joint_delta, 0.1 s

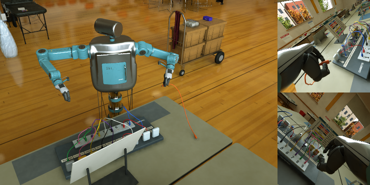R joints 79 91 -85 120 75 -22 11, 470 -350 296, 34 16 -93, 84 39 38, 9, tips 18 30 106, 18 64 108, 6 44 74. L joints -18 65 35 130 76 -63 22, 399 352 314, 15 -28 -95, -97 12 -19, 1, tips 18 -34 106, 18 -56 108, 7 -45 62. Torso joints 387. Base. Camera 1916 -101 1244, -84 14 -53, 17 99 0

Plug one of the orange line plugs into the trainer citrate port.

R500500500500501500499499t499500500i500500500m500500500 L565589421507374539663499t501492496i502508496m500500500 B500500500
